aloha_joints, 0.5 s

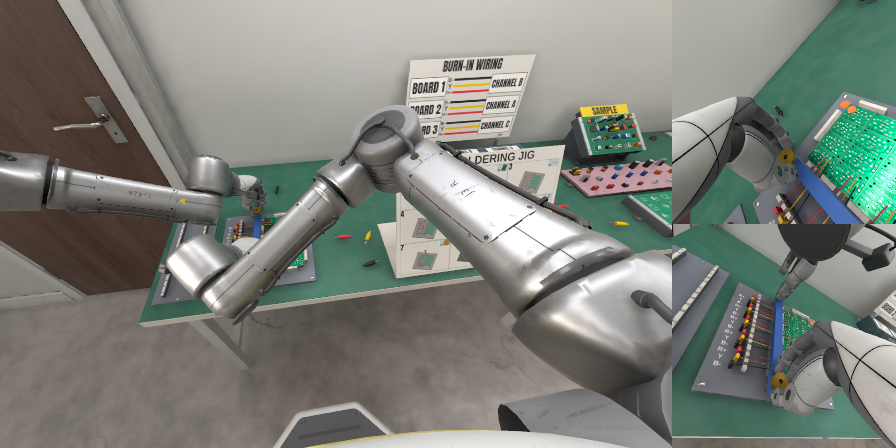R joints 89 8 -100 110 55 -96 146, 487 144 45, -1 1 -100, 94 -34 -1, 19, tips 16 32 134, 25 68 135, 7 67 134, -11 44 62. L joints 84 51 -110 101 38 -36 84, 706 144 44, 0 1 -100, -94 34 1, 19, tips 16 -33 134, 26 -67 135, 7 -68 135, -11 -45 62. Torso joints 710. Base. Camera 134 -9 596, 65 -10 -75, -15 -99 0
[1.466, 0.891, -1.928, 1.768, 0.661, -0.628, 1.459, 0.18, 0.016, -0.033, 0.134, 0.026, -0.067, 0.135, 0.007, -0.068, 0.135, -0.011, -0.045, 0.062, 1.555, 0.139, -1.747, 1.918, 0.956, -1.671, 2.542, 0.18, 0.016, 0.032, 0.134, 0.025, 0.068, 0.135, 0.007, 0.067, 0.134, -0.011, 0.044, 0.062, 0.710, 0.000, 0.000, 0.000]

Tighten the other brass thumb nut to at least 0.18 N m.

[1.432, 0.850, -1.864, 1.793, 0.645, -0.901, 1.742, 0.23, 0.015, -0.029, 0.134, 0.026, -0.070, 0.135, 0.007, -0.071, 0.135, -0.011, -0.045, 0.064, 1.606, 0.202, -1.850, 1.995, 0.793, -1.474, 2.357, 0.23, 0.015, 0.030, 0.134, 0.025, 0.070, 0.135, 0.007, 0.069, 0.134, -0.011, 0.043, 0.064, 0.712, 0.000, 0.000, 0.001]
